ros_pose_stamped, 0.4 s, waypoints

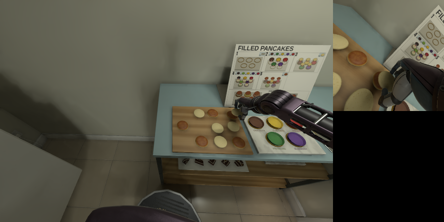R 561 -200 52, 0 1 -100, 97 23 0, 25, tips 13 14 90, 14 65 91, 5 38 53, -9 36 47, -18 35 43. Base. Camera 124 18 509, 61 18 -77, 28 -96 0
pose: {position: {x: 0.5613, y: -0.1997, z: 0.0520}, orientation: {x: -0.620, y: -0.785, z: -0.002, w: 0.002}}
gripper: {position: 0.0252}
thumb: {thumb_x: 0.0133, thumb_y: 0.0137, thumb_z: 0.0905}
index: {index_x: 0.0135, index_y: 0.0654, index_z: 0.0910}
middle: {middle_x: 0.0052, middle_y: 0.0378, middle_z: 0.0531}
ring: {ring_x: -0.0088, ring_y: 0.0355, ring_z: 0.0473}
little: {little_x: -0.0180, little_y: 0.0348, little_z: 0.0433}
base: {forward: 0.0000, left: 0.0000, turn_left: 0.000}

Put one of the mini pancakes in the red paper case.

pose: {position: {x: 0.5877, y: -0.3654, z: 0.0516}, orientation: {x: -0.756, y: -0.654, z: -0.002, w: 0.002}}
gripper: {position: 0.0104}
thumb: {thumb_x: 0.0134, thumb_y: 0.0178, thumb_z: 0.0896}
index: {index_x: 0.0142, index_y: 0.0604, index_z: 0.0900}
middle: {middle_x: 0.0052, middle_y: 0.0376, middle_z: 0.0535}
ring: {ring_x: -0.0090, ring_y: 0.0357, ring_z: 0.0469}
little: {little_x: -0.0170, little_y: 0.0340, little_z: 0.0439}
base: {forward: 0.0000, left: 0.0002, turn_left: 0.000}
